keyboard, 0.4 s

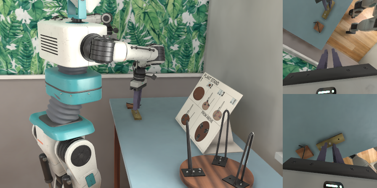R -11 614 1761, -6 100 3, -40 0 -92, 22. L -197 385 1942, 0 100 0, -63 0 -78, 18. Base. Camera 666, 1 29 96, 100 -3 0

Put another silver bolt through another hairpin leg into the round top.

R> d1 f18
